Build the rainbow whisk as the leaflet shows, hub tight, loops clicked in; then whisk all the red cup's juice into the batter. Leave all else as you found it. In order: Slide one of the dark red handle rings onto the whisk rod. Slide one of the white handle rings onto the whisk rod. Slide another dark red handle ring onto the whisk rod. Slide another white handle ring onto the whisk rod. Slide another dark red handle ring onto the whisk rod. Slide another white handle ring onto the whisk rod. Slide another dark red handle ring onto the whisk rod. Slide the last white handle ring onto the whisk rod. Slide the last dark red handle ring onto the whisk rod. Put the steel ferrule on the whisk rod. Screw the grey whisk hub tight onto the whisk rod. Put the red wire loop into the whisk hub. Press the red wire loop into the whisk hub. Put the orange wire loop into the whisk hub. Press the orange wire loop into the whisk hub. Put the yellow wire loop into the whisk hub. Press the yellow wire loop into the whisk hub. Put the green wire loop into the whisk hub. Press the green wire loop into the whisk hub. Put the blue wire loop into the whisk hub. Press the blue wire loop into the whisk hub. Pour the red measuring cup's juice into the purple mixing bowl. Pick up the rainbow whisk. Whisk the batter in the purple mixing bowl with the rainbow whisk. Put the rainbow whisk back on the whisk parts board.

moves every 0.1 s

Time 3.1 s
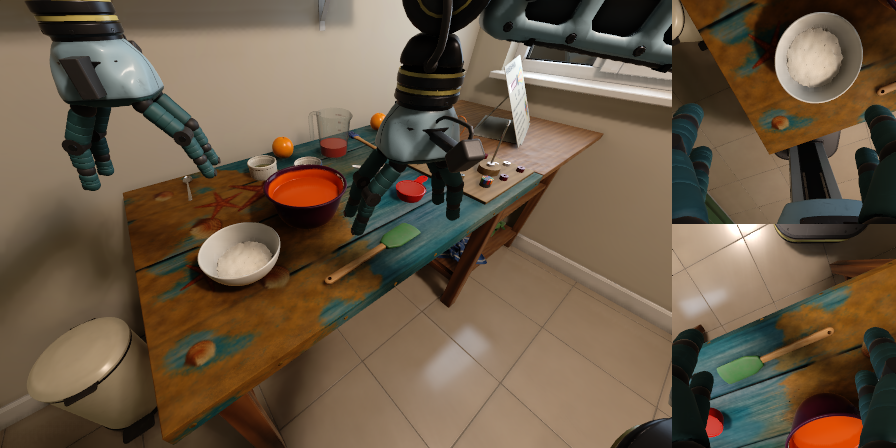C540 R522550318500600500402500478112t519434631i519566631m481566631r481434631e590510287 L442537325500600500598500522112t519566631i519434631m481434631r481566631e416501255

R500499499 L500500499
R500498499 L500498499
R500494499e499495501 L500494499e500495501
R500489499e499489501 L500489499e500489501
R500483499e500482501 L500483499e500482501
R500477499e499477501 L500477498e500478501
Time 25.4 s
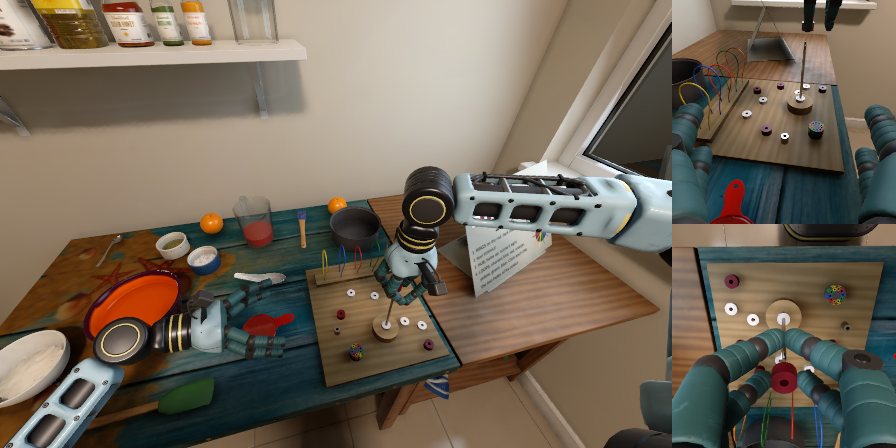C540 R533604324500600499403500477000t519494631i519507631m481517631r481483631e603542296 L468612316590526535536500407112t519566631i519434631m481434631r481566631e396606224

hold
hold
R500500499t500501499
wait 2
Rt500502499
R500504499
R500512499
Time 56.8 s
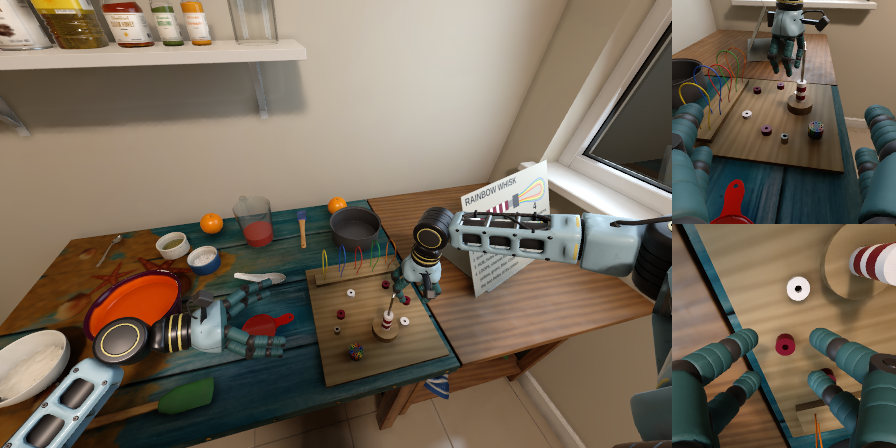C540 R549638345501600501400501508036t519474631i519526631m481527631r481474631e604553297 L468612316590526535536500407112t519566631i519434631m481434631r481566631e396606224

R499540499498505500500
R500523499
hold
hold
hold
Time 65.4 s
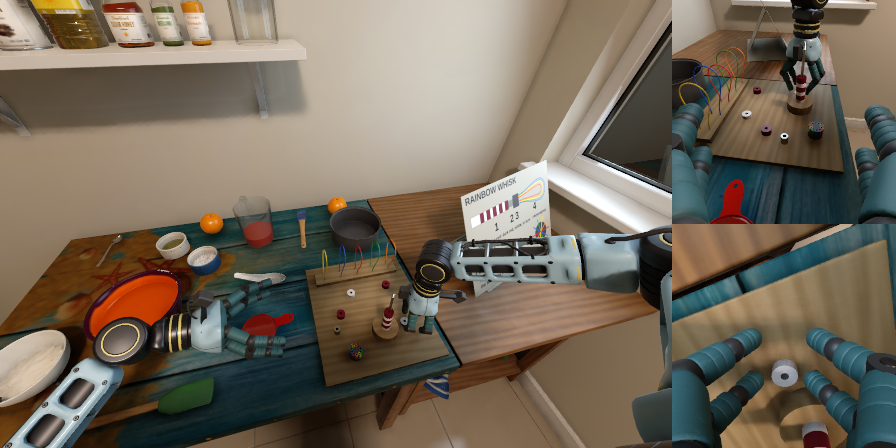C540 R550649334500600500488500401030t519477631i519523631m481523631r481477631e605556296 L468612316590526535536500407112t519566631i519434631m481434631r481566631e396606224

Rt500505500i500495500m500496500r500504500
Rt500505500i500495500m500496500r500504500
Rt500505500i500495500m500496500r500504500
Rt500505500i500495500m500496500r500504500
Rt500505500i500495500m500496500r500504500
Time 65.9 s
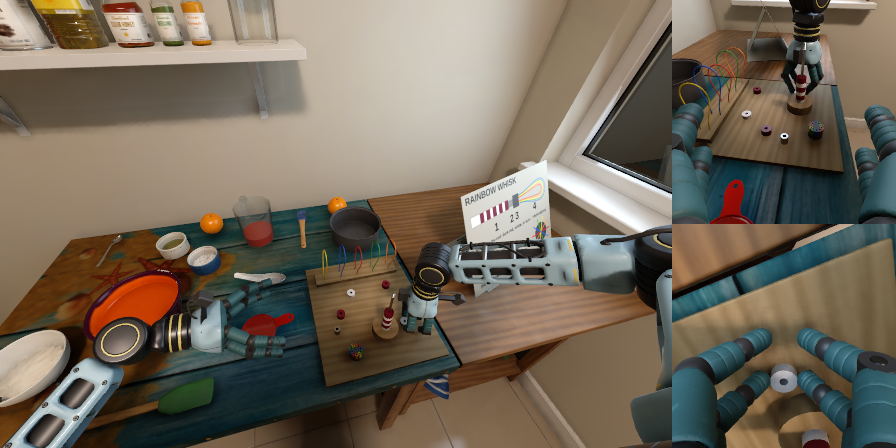C540 R550650334500600500488500401016t519485631i519517631m481518631r481481631e604556297 L468612316590526535536500407112t519566631i519434631m481434631r481566631e396606224

Rt500505500i500495500m500498500r500501500
Rt500505500i500495500m500501500r500499500
Rt500505500i500495500
Rt500505500i500495500
Rt500505500i500495500
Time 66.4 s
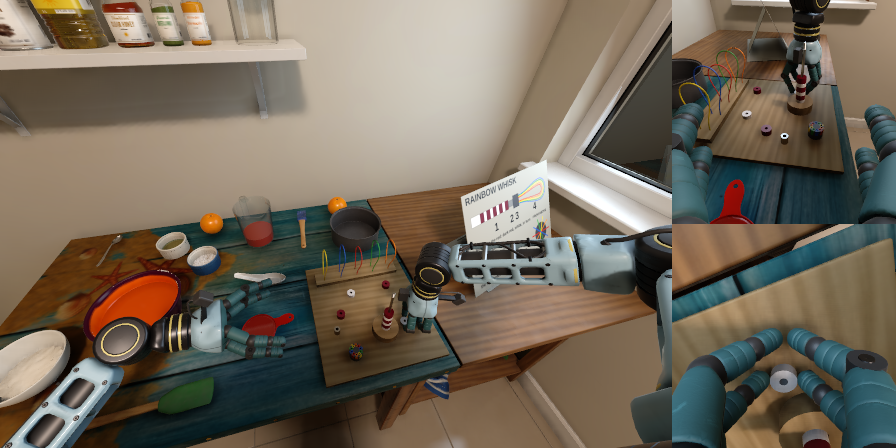C540 R550650334500600500488500401001t519492631i519510631m481518631r481481631e604556296 L468612316590526535536500407112t519566631i519434631m481434631r481566631e396606224

Rt500504500i500495500
Rt500501500i500497500
Rt500504498i500495497m500493498r500506498
Rt500507497i500490495m500488497r500512497
Rt500507497m500489497r500511497
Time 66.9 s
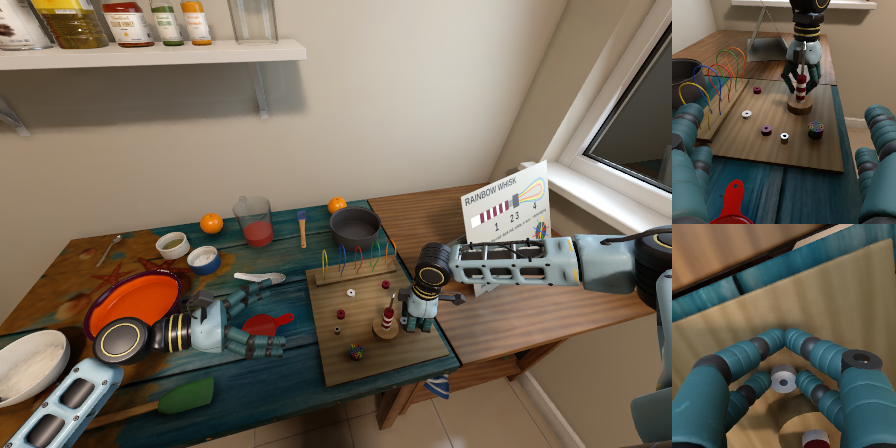C540 R550650334500600500488500401000t519495631i519507631m481516631r481483631e604556296 L468612316590526535536500407112t519566631i519434631m481434631r481566631e396606224

hold
Rt500505498i500492497m500492498r500508498
Ri500491496m500491497r500509497
Rt500506497
R500497499
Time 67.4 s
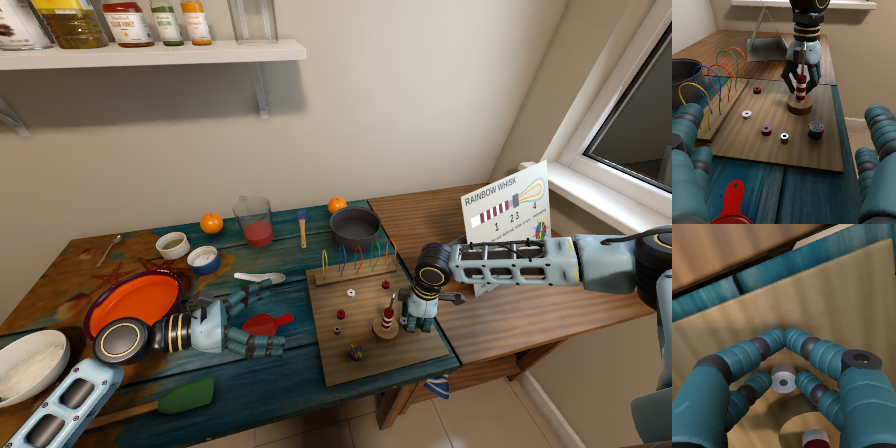C540 R550650334500600500488500401000t519495631i519507631m481516631r481483631e604556296 L468612316590526535536500407112t519566631i519434631m481434631r481566631e396606224

R500489499500501500500
R500477499500502500500
R500462499500503500500t500502499i500496498m500496498r500504498
R499449499500504500500
R500441499500504500500t500502499r500504499e511483487
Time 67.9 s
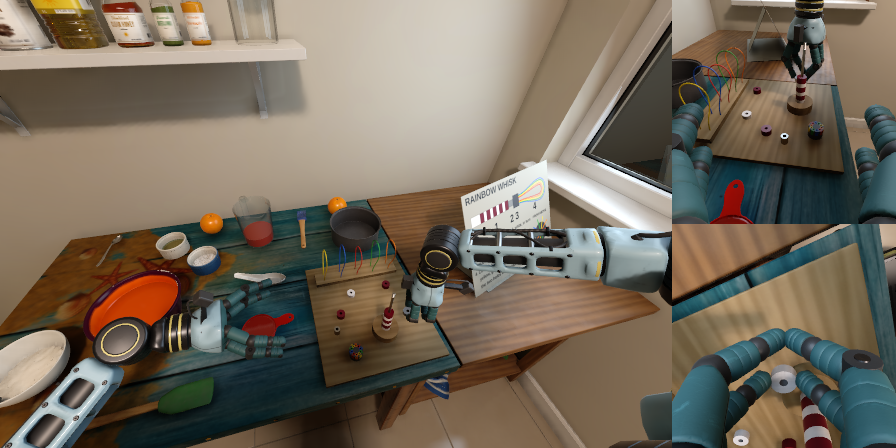C540 R550636334500600501484501401000t519495631i519507631m481517631r481482631e608553293 L468612316590526535536500407112t519566631i519434631m481434631r481566631e396606224

R498436498499505500500t500502499i500496498m500495499r500505499
R493435496499505500500
R486438493499506500500t500502499
R475448489499506500500
R468459486499506500500
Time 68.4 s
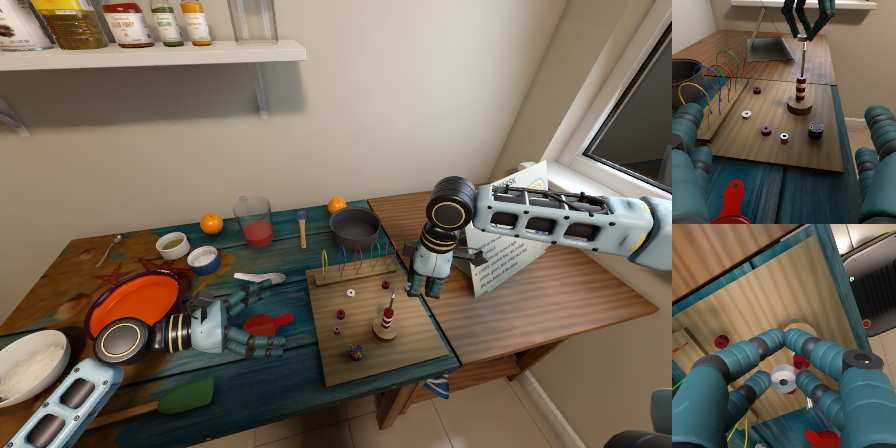C540 R544610331500600500475500403000t519494631i519507630m481517631r481482631e609546290 L468612316590526535536500407112t519566631i519434631m481434631r481566631e396606224

R468472486499505500500e483484515
R475481489500504500500i500497499e485486512
R486490493t500502499
hold
R499499498
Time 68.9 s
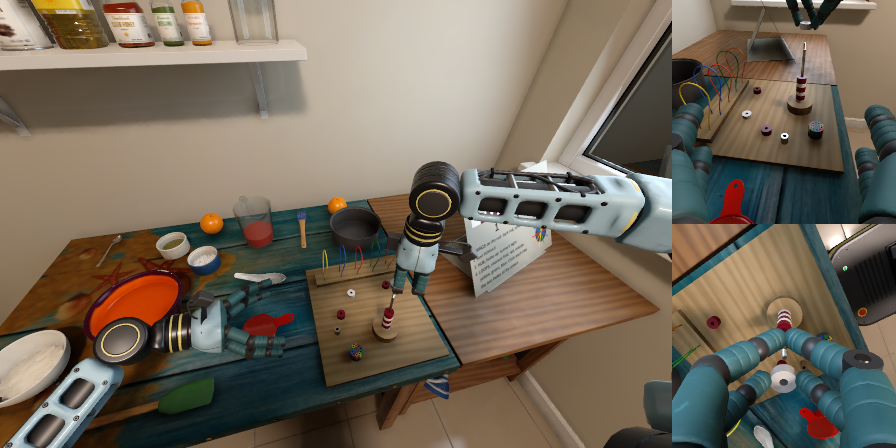C540 R536604328500600500471500404000t519494631i519508631m481517631r481482631e605541295 L468612316590526535536500407112t519566631i519434631m481434631r481566631e396606224

hold
hold
R500507499
R501514499
R501517499
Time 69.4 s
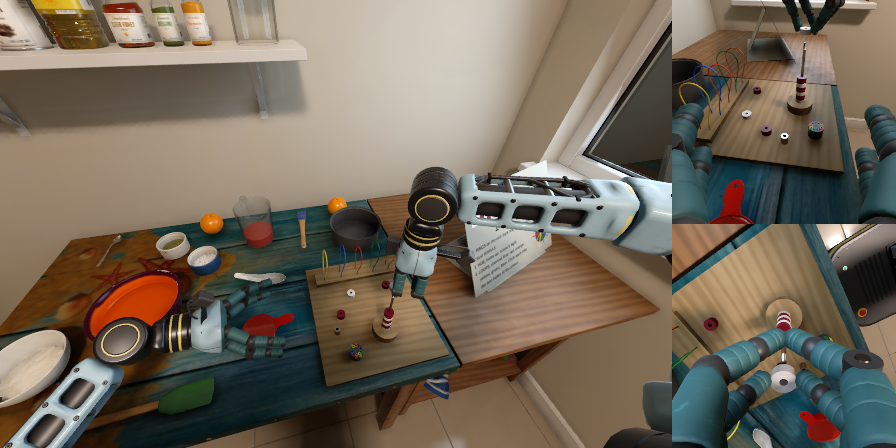C540 R536607328500600500471500404000t519494631i519508631m481517631r481482631e605542295 L468612316590526535536500407112t519566631i519434631m481434631r481566631e396606224

R501515499
R501512499
R500511499
R500515499
R500521499
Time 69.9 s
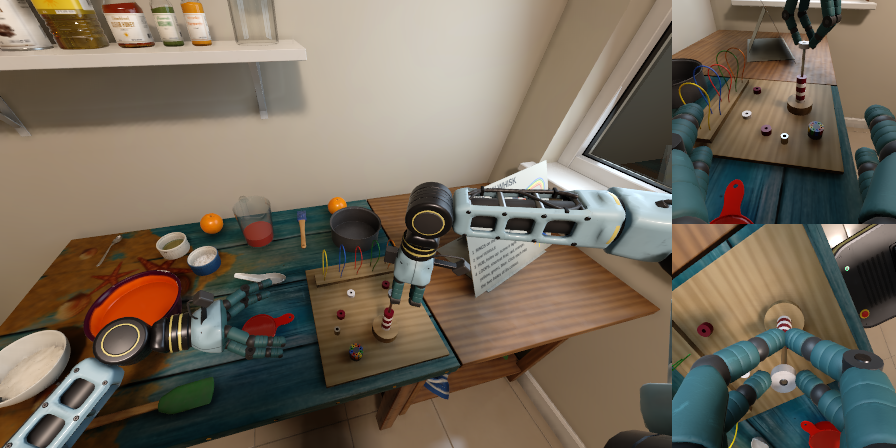C540 R536612328500600500471500404000t519494631i519508631m481517631r481482631e604544296 L468612316590526535536500407112t519566631i519434631m481434631r481566631e396606224

R500530499
R500535499
R500533499e495507506
R500527498
R500516498
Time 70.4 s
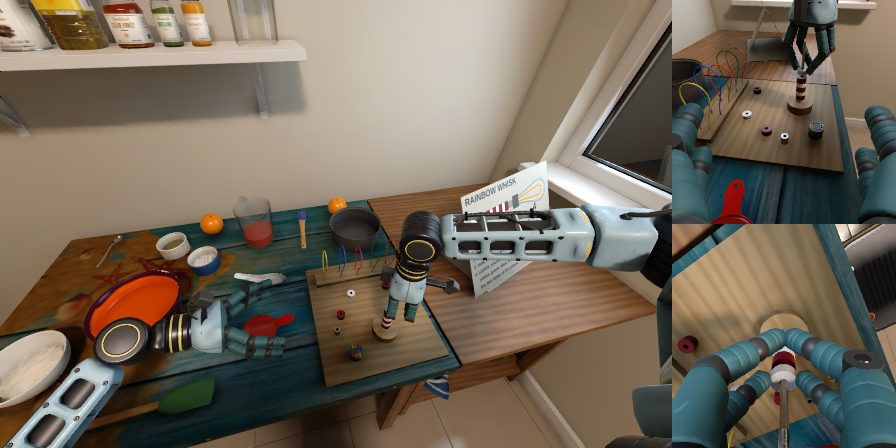C540 R536627328500600500471500404000t519494631i519508631m481517631r481482631e603548298 L468613316590526535536500407112t519566631i519434631m481434631r481566631e396606224

hold
hold
hold
hold
R508495497500503500500t500501499
R518489494500506500500t500496500i500503499m500499499r500502499
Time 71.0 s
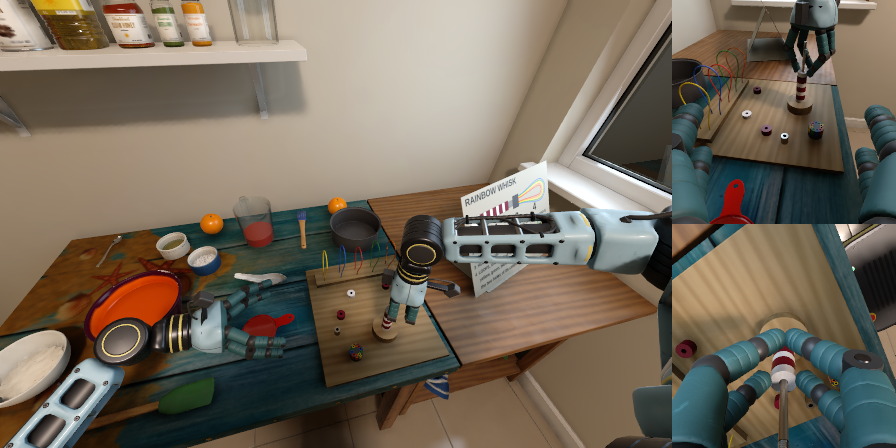C540 R538628327500600500469500405000t519494630i519507631m481517631r481482631e603549297 L468613316590526535536500407112t519566631i519434631m481434631r481566631e396606224

R531481490500511500500t500486501i500513501m500505500r500496500
R537476492500516500500t500480501i500519501m500510500r500491500
R528478511500524500500t500483501i500517501
R512484534499531500500t500491500
R495492553499533500500e476491527
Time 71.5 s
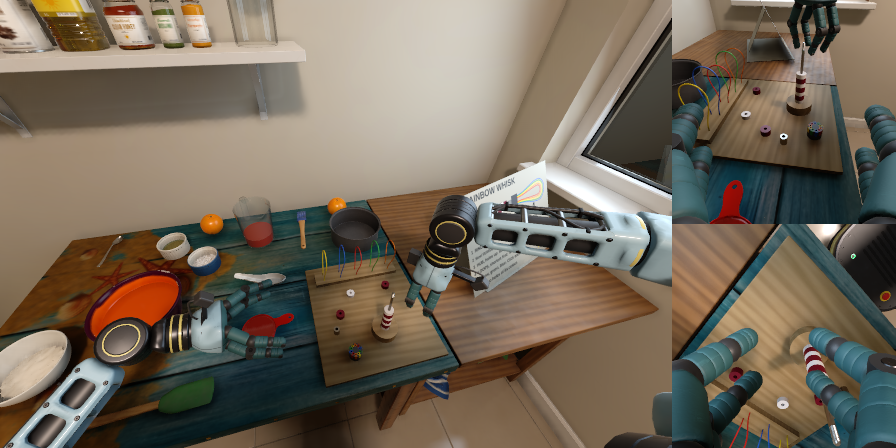C540 R548619333499600500440499420037t519473632i519526632m481526631r481474631e611549289 L468613316590526535536500407112t519566631i519434631m481434631r481566631e396606225

R484498560500532499500e465489536
R479504561501531499500i500500499e458492538
R478511556501531500500
R482528542501529500500i500499500
R487544526501526500500
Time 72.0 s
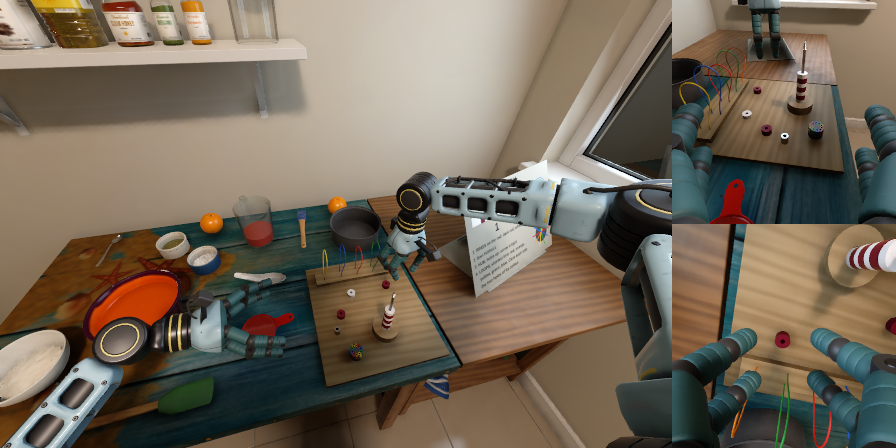C540 R541625356500600498410499456037t519473631i519527631m481526631r481474631e594547304 L468612316590526535536500407112t519566631i519434631m481434631r481566631e396606224

R492555512502521500500
R496555504502517500500e484522510
R498545500502512500500e487517507
R499534498501509500500
R499519498
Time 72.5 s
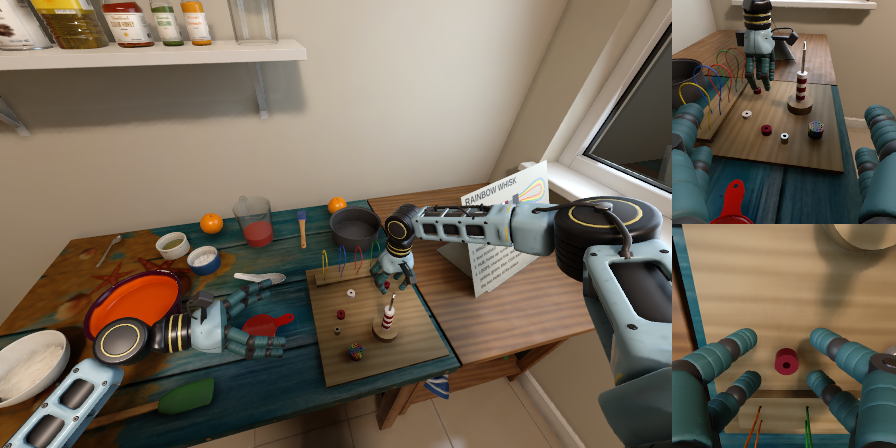C540 R539645358500600499403500477037t519473631i519526631m481526631r481474631e587556309 L468612316590526535536500407112t519566631i519434631m481434631r481566631e396606224

hold
R500502499
hold
hold
R499506498t500506500i500495500m500495500r500504500
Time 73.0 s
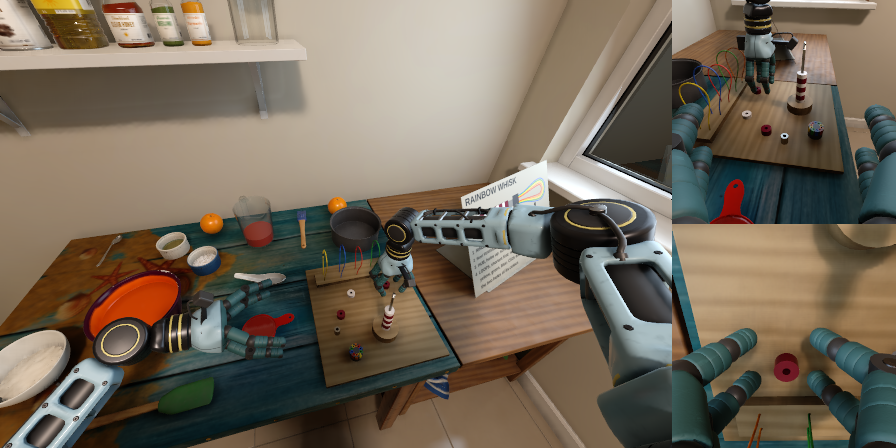C540 R539647358500600500403500478037t519473631i519526631m481526631r481474631e586557309 L468612316590526535536500407112t519566631i519434631m481434631r481566631e396606224

R498512498
R499511498t500506500i500495500m500495500r500504500
Rt500506500i500495500m500495500r500504500
R500501498501500501500t500506500i500495500m500495500r500504500
Rt500506500i500495500m500495500r500504500
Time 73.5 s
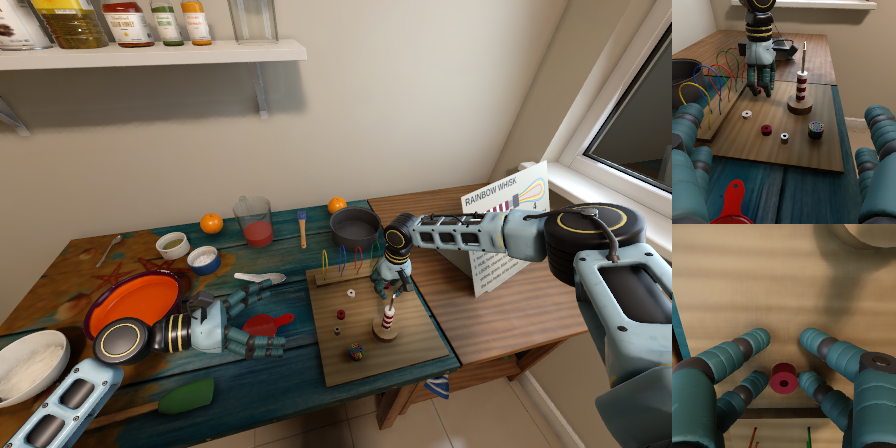C540 R539650358500600500403500478019t519484632i519519631m481518631r481480631e585559309 L468612316590526535536500407112t519566631i519434631m481434631r481566631e396606224

Rt500506499i500495500m500495500r500504500
Rt500506500i500495500m500495500r500504500
Rt500506500i500495500m500501500r500499500
Rt500505500i500495500m500501500r500499500
Rt500506500i500495500
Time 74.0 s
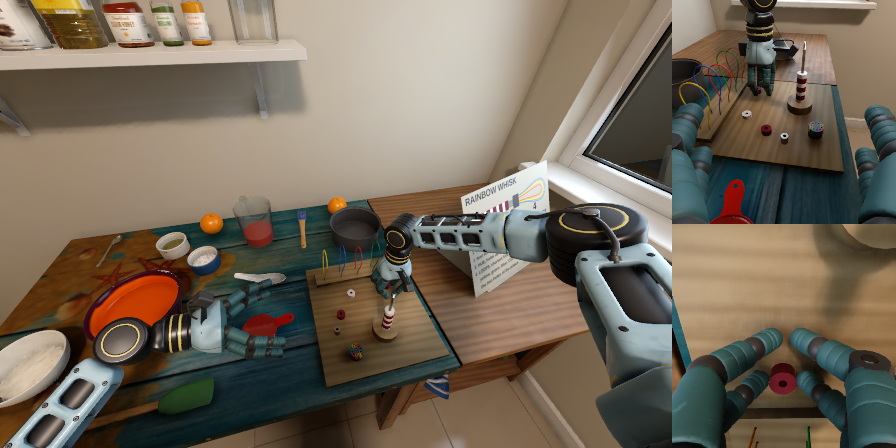C540 R538650358499600500403499478003t519492631i519512631m481518631r481480631e586559309 L468612316590526535536500407112t519566631i519434631m481434631r481566631e396606224

Ri500495500
Ri500495500
Ri500494500
Rt500504498i500495497m500493498r500506498
Rt500501499i500496499m500494500r500505500
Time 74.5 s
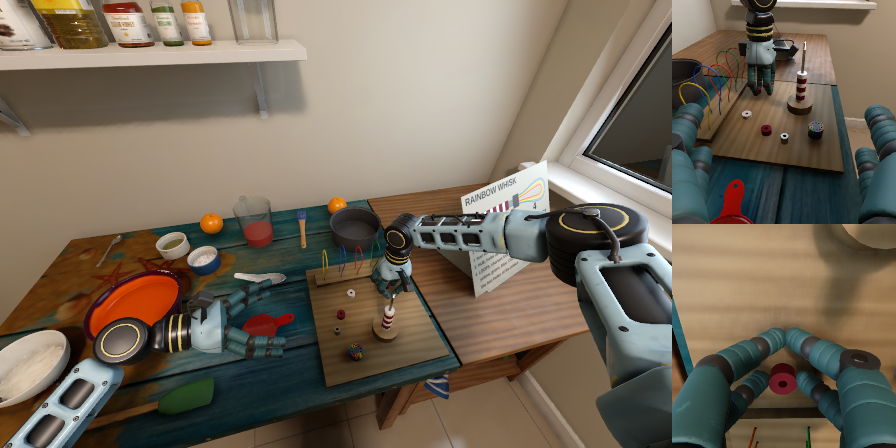C540 R538650358499600500403499478000t519495631i519508632m481516631r481481631e586559309 L468612316590526535536500407112t519566631i519434631m481434631r481566631e396606224

Rt500502499i500498499m500499500r500501500
Rt500505498i500492497m500495498r500505498
Rt500508496i500487494m500490495r500510496
R500498500m500490496
R500489500t500507497i500488495
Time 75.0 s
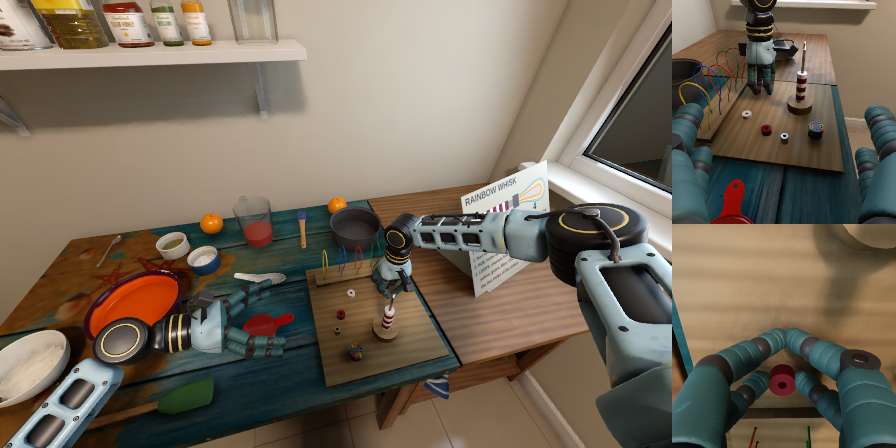C540 R538650358499600500403499478000t519496631i519507631m481515631r481482631e586559309 L468612316590526535536500407112t519566631i519434631m481434631r481566631e396606224

R500476499
R501460499500500499500t500504499i500493498m500496499r500504499
R501447499t500503499i500494498e509476495
R500438499t500503498i500494497e509473494
R500433497i500494497e509473493
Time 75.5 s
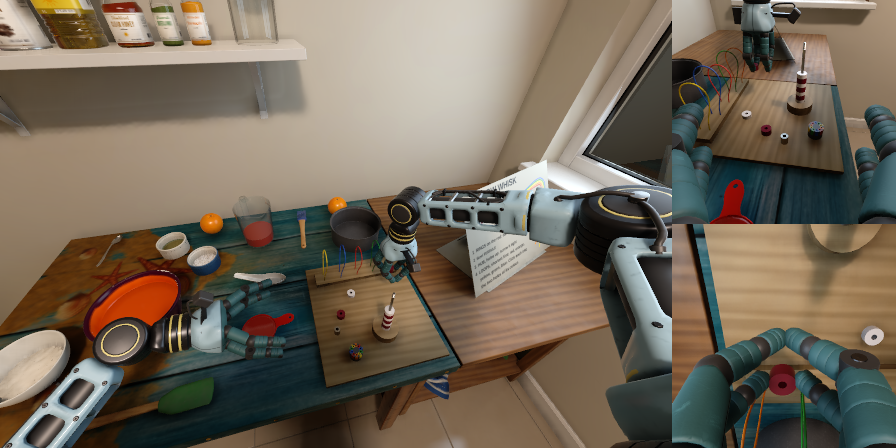C540 R539629358500600501403500478000t519495631i519507632m481516631r481481631e590551307 L468612316590526535536500407112t519566631i519434631m481434631r481566631e396606224

R498435486e512475490
R496441472i500495497e515477487
R493456455
R491469443t500503499
R490479438i500495498
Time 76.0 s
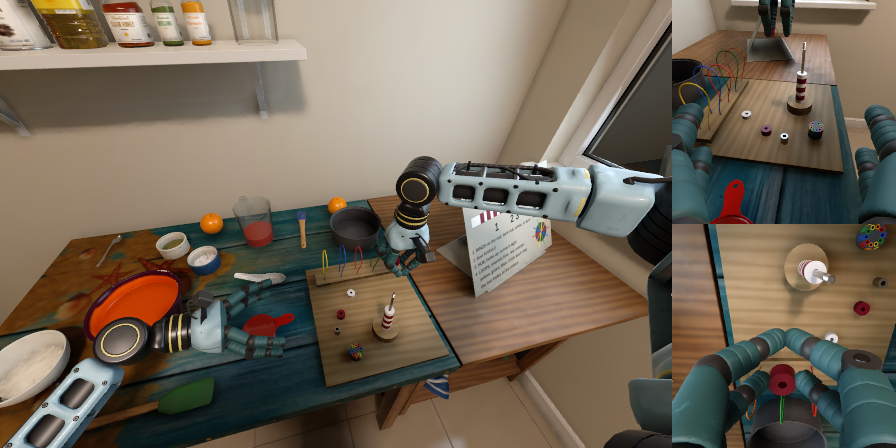C540 R536608342500600501403500478000t519495631i519507631m481516631r481481631e598542300 L468612316590526535536500407112t519566631i519434631m481434631r481566631e396606224

R491483440
R492487450e509494490
R494490463t500502499
R497495478i500495498
hold
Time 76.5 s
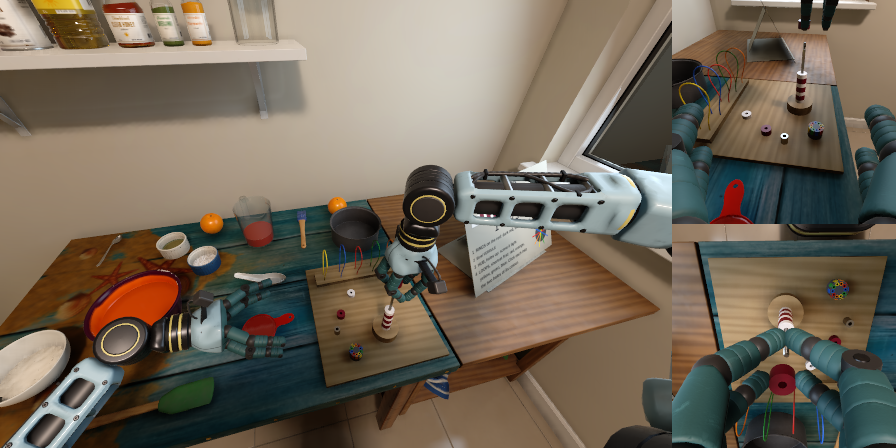C540 R533604325500600501403500478000t519495631i519507631m481516631r481481631e603540296 L468612316590526535536500407112t519566631i519434631m481434631r481566631e396606224

Ri500496498
hold
hold
R499507497
R498515496
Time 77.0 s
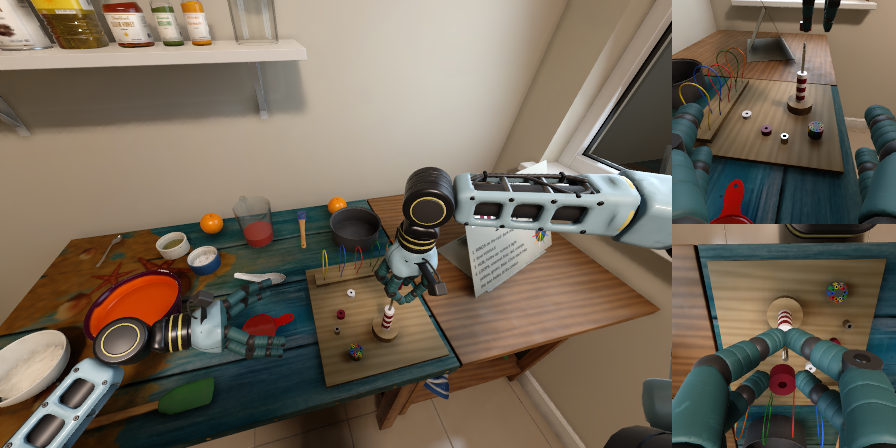C540 R533605325500600500403500478000t519495631i519508631m481516631r481481631e603540296 L468612316590526535536500407112t519566631i519434631m481434631r481566631e396606224

R498518496
R499515497
R499513498
R500515498
R500524499
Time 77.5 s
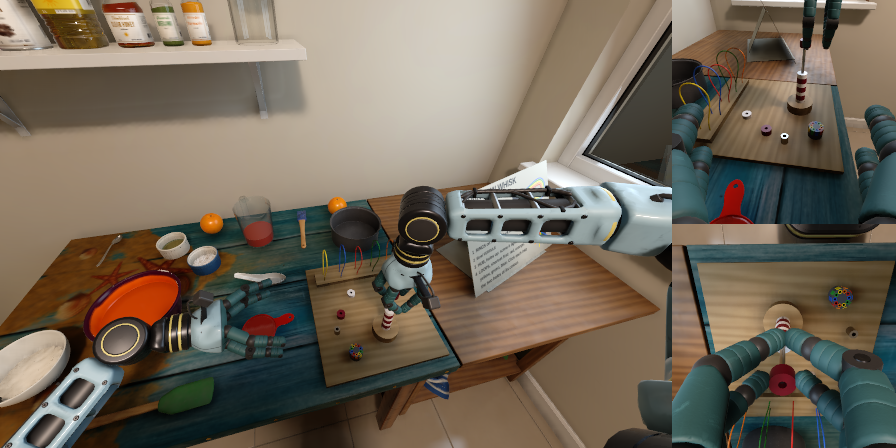C540 R532613324500600500403500478000t519495631i519508631m481516631r481481631e602542297 L468612316590526535536500407112t519566631i519434631m481434631r481566631e396606224

R500532499
R500534499499500500500
R500530499e495506506
R501519499t500502499
hold
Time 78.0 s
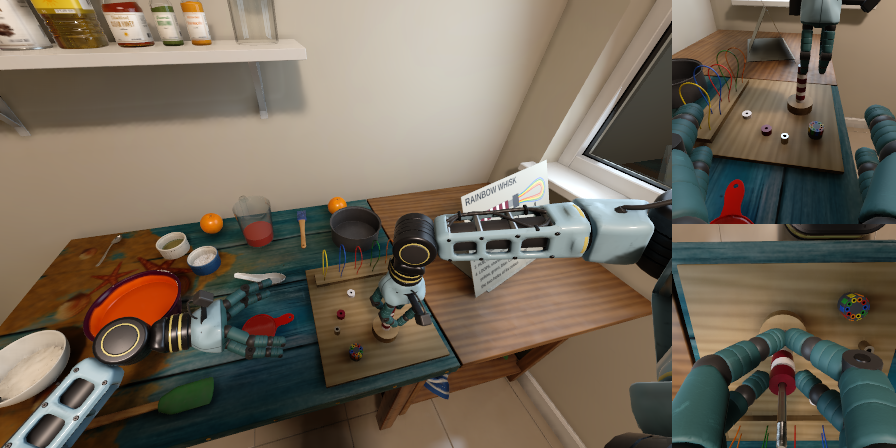C540 R532625324500600499403500478000t519495631i519508631m481516631r481481631e600546299 L468612316590526535536500407112t519566631i519434631m481434631r481566631e396606224

hold
R500500499
hold
R500498499t500501499i500497498
R500488499t500495500i500503499m500499499r500501499
R499476499501502500500t500484501i500514501m500506500r500496500
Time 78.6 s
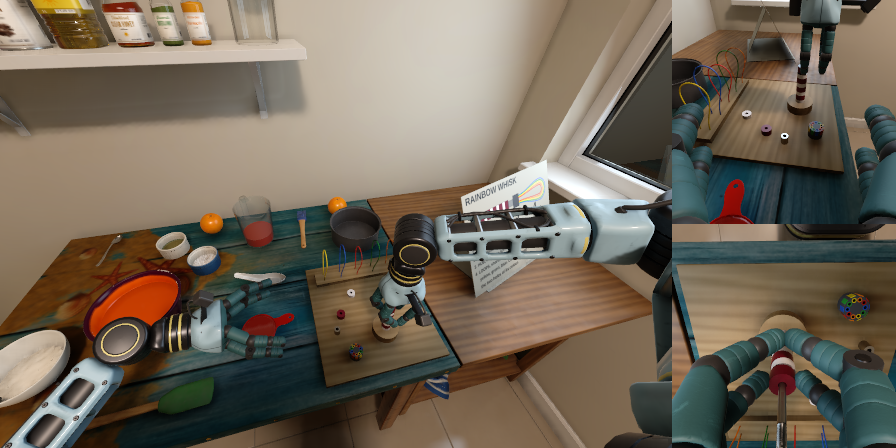C540 R532624324500600499403500478000t519493631i519508630m481516631r481481631e601546299 L468612316590526535536500407112t519566631i519434631m481434631r481566631e396606224

R497460502501504500500t500478500i500521501m500510500r500493500
R493451507500506500500t500482500m500510500r500493501
R481459523500508500500t500491500r500495500
R469474539500510500500i500504499m500503500e463485523
R460492550500511500500r500499500e450490530
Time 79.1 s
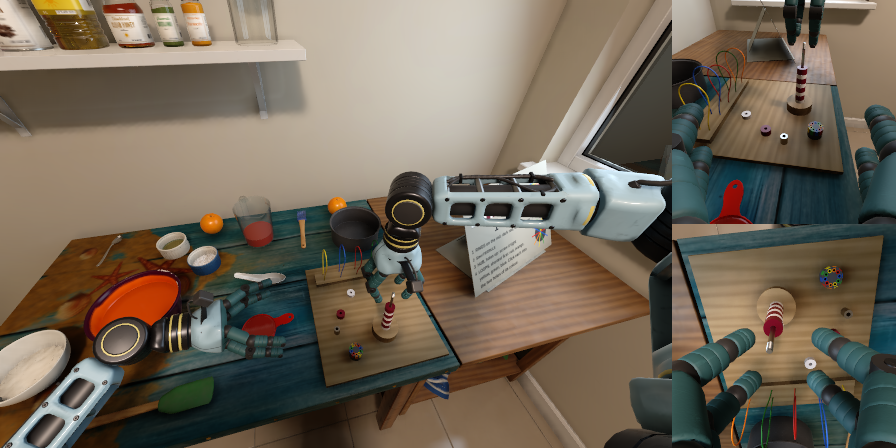C540 R527608331500600500401500487040t519472631i519528631m481526631r481474631e595540302 L468612316590526535536500407112t519566631i519434631m481434631r481566631e396606225

R458504553500511500500t500501500e446497529
R463521547501510500500i500499500
R470538537502510500500
R481554523502509501500
R491564510502508501500t500501500i500499500
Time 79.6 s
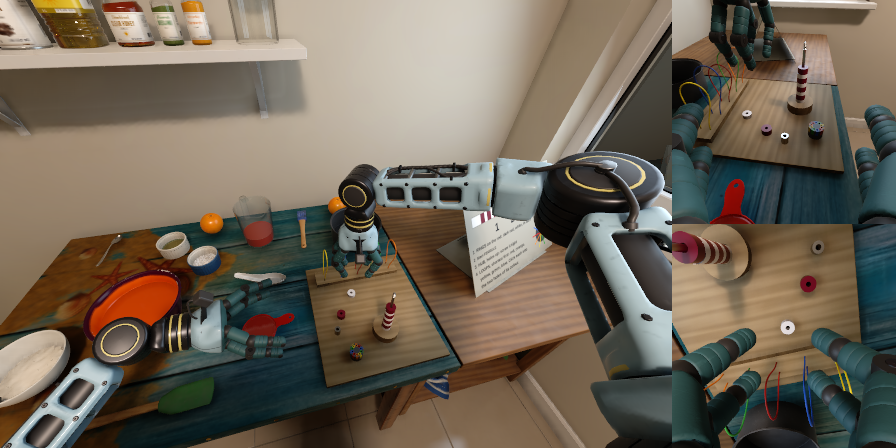C540 R513616349501600499400501502039t519472631i519527631m481526631r481473631e575544312 L469612316590526535536500407112t519566631i519434631m481434631r481566631e396606224

R498567503502506501500e485529507
R500564499501505500500
R500552499501504500500
R500539498501503500500
R501523498501502501500
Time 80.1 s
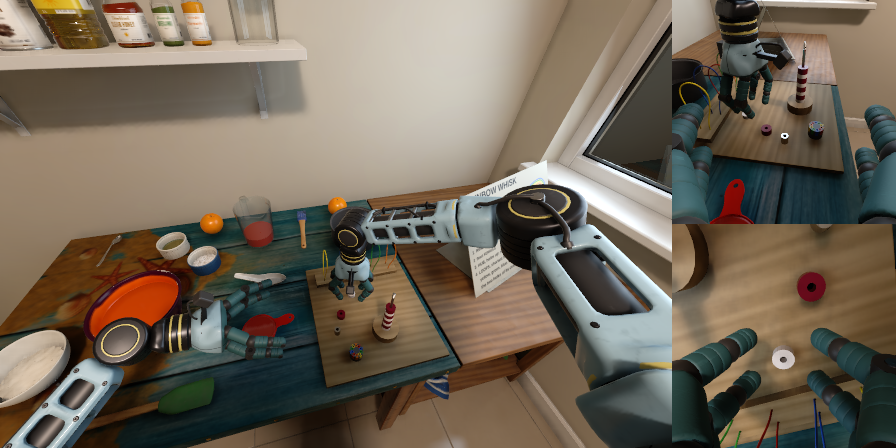C540 R511644351501600499401501511037t519473631i519527631m481526631r481473631e569556315 L469612316590526535536500407112t519566631i519434631m481434631r481566631e396606224

hold
hold
hold
hold
R501507500t500506500i500496500m500495500r500505500
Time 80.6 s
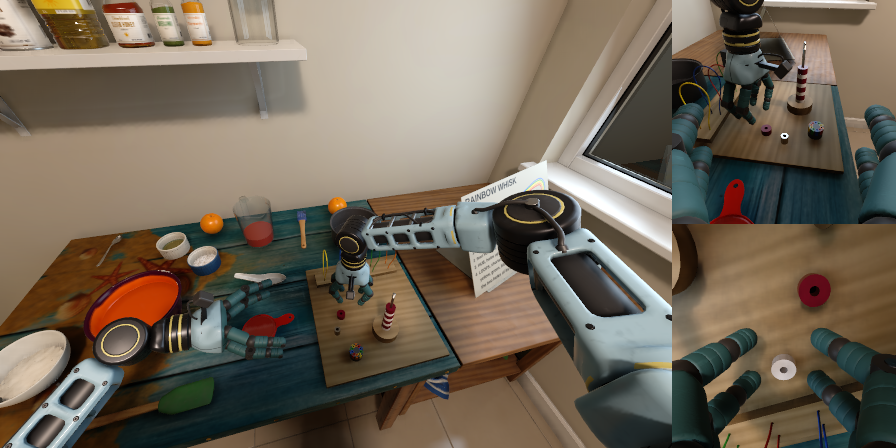C540 R511647351500600500401500512037t519473631i519527631m481526631r481474631e569557315 L469612316590526535536500407112t519566631i519434631m481434631r481566631e396606224

R501514500
R501513500t500506500i500495500m500495500r500505500
Rt500506500i500496500m500495500r500505500
Rt500506500i500496500m500495500r500505500
Rt500506500i500496500m500495500r500505500
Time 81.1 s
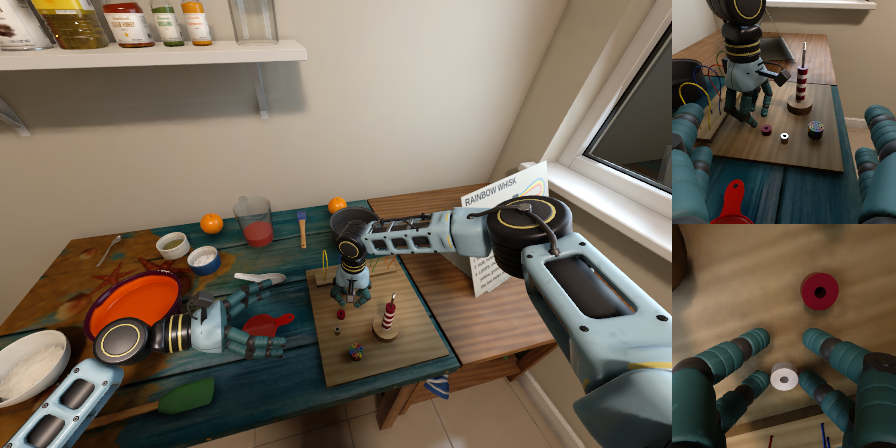C540 R511650351500600500401500512021t519483631i519521631m481519631r481481631e568560315 L468612316590526535536500407112t519566631i519434631m481434631r481566631e396606224

Rt500506500i500496500m500495500r500505500
Rt500506500i500496500m500499500r500501500
Rt500506500i500496501m500501500r500500499
Rt500506500i500496501
Rt500506500i500495500
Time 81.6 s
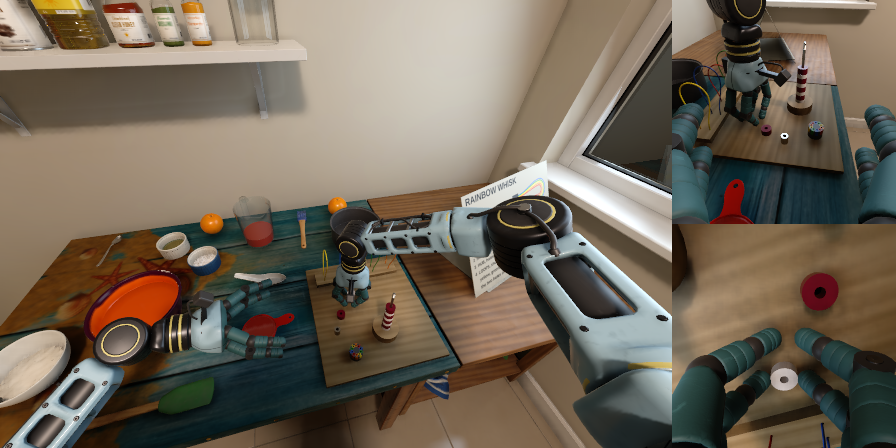C540 R511650351500600500401500512007t519492632i519515632m481519631r481482631e568560315 L468612316590526535536500407112t519566631i519434631m481434631r481566631e396606224

Rt500505500i500494500m500499500
Ri500494500r500499501
Ri500494500
Ri500494500
Rt500502499i500497499m500497499r500503499
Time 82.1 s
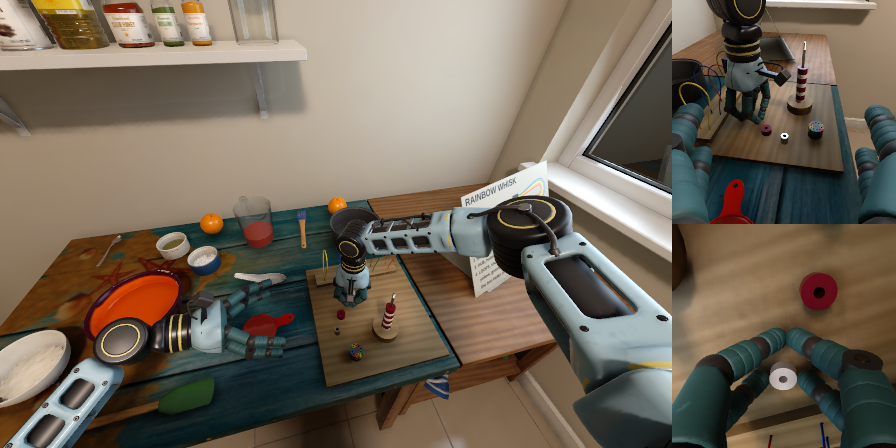C540 R511650351500600500401500512000t519495632i519509632m481518631r481480632e568560315 L468612316590526535536500407112t519566631i519434631m481434631r481566631e396606224

Rt500506497i500493496m500491497r500509497
Rt500509496i500490495m500488496r500512496
hold
hold
hold
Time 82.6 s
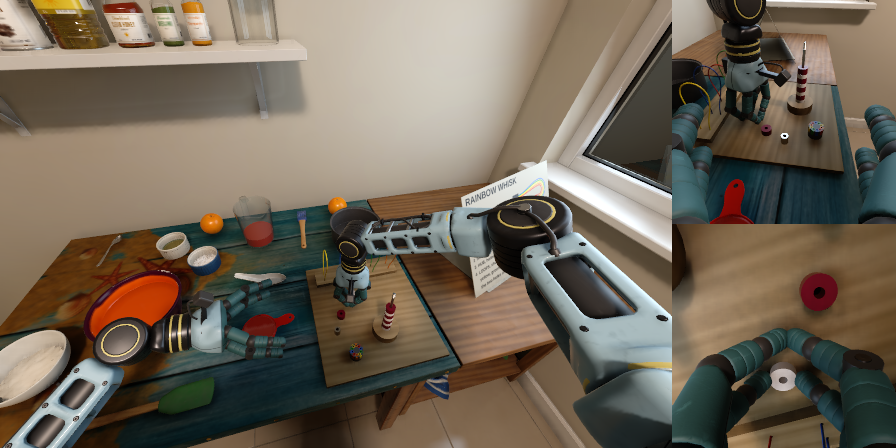C540 R511650351500600500401500512000t519497631i519508631m481516631r481482631e568560315 L469612316590526535536500407112t519566631i519434631m481434631r481566631e396606224

R501498499
R501490499
R500479499
R500463499e507480500
R501451498500501500500e509472498
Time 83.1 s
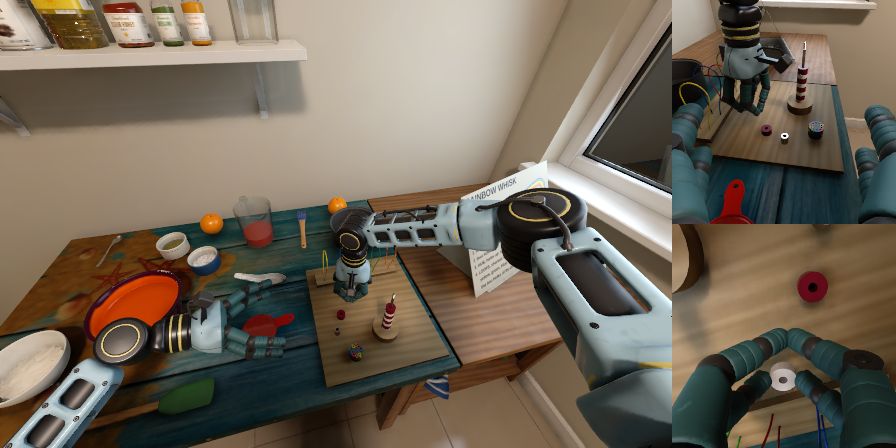C540 R511644351500600500401500512000t519497631i519508631m481516631r481482631e570556314 L468613316590526535536500407112t519566631i519434631m481434631r481566631e396606224

R503442497t500503499i500495498m500495499r500505499
R505439493
R513442482t500503499i500496498
R522449470t500503498m500495498
R530459460e542478479
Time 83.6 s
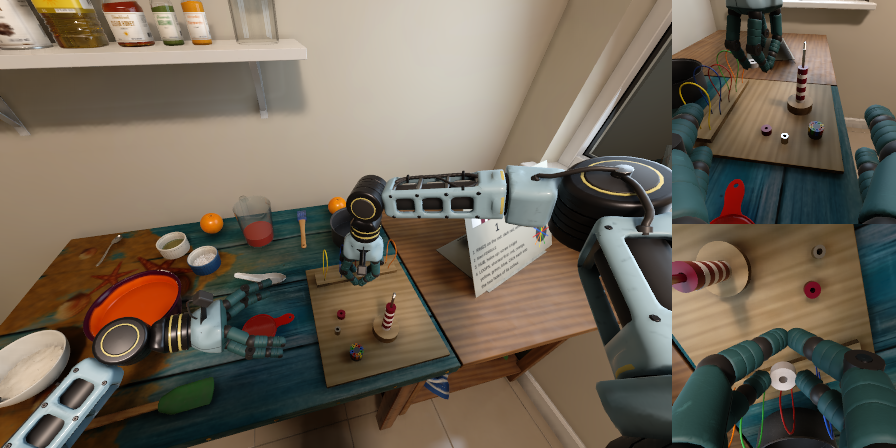C540 R516617344500600501401499513000t519496631i519509631m481516631r481482631e581543310 L469612316590526535536500407112t519566631i519434631m481434631r481566631e396606224

R534466455
R534471454t500502499
R531474458499500499500
R525480466
R518485475i500496498
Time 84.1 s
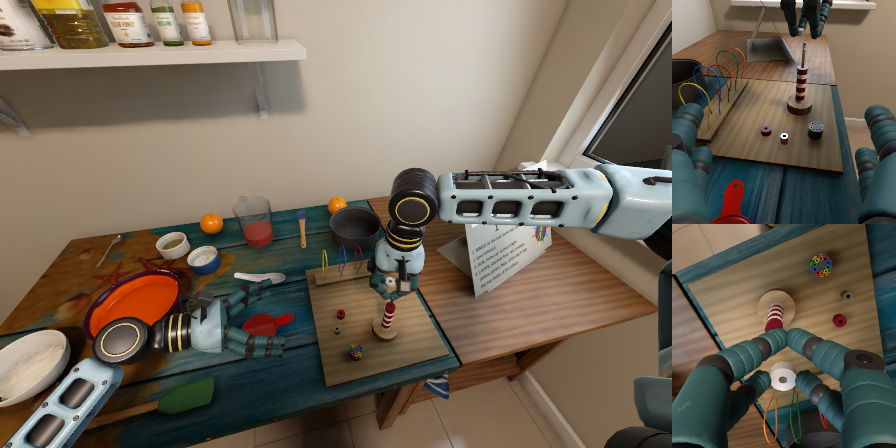C540 R529605327500600501401499513000t519496631i519509631m481516631r481482631e599539299 L468612316590526535536500407112t519566631i519434631m481434631r481566631e396606224

R511492485
hold
hold
R500499499
hold
hold
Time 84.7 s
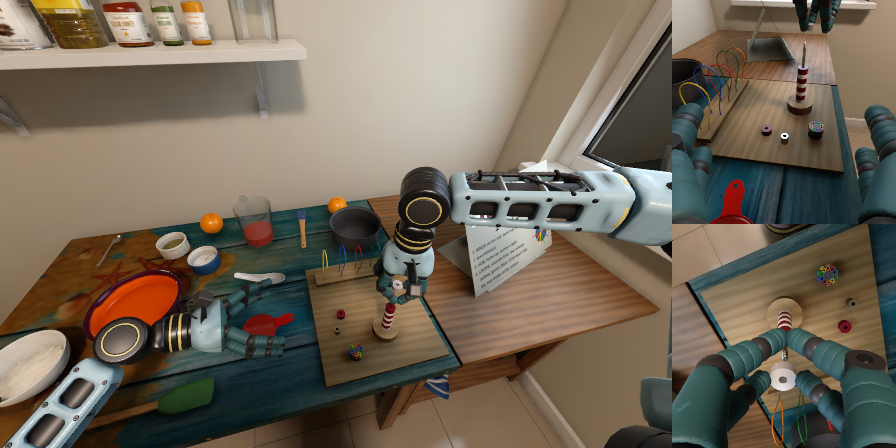C540 R531604324500600500401500513000t519496631i519509631m481516631r481482631e602539296 L468612316590526535536500407112t519566631i519434631m481434631r481566631e396606224

hold
R500507500
R499514500
R499516500i500497498
R499514500t500502498
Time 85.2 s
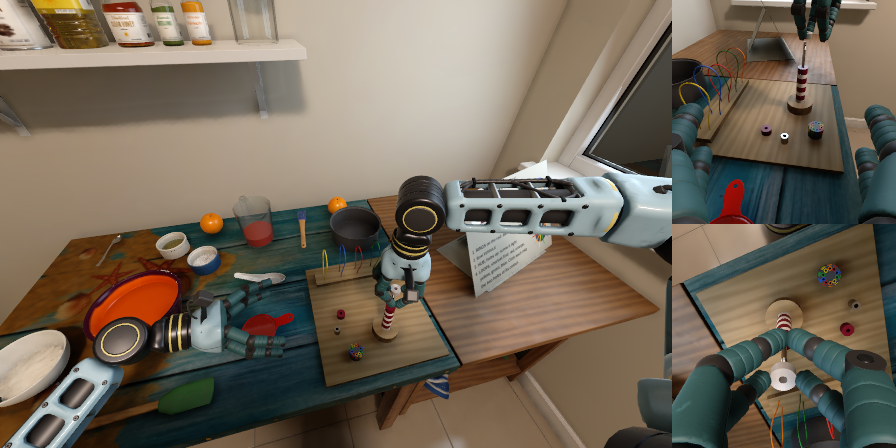C540 R531608325500600500401500513000t519496631i519509631m481516631r481482631e601540297 L468612316590526535536500407112t519566631i519434631m481434631r481566631e396606224

R500512500t500501498e498500502
R500512499t500501499
R500518499
R500525499
R500528499
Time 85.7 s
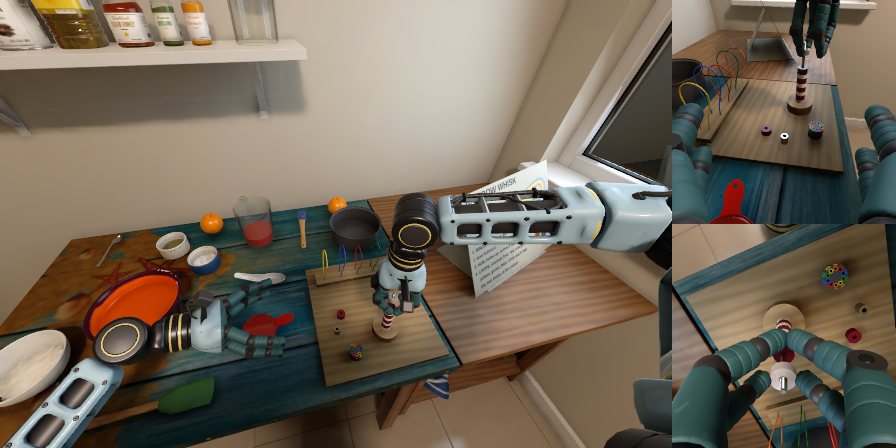C540 R531617325500600500401500513000t519496630i519509630m481516631r481482631e600542299 L468612316590526535536500407112t519566631i519434631m481434631r481566631e396606224

R500525499500499500500
R500516498
hold
hold
Rt500502499
Ri500496499
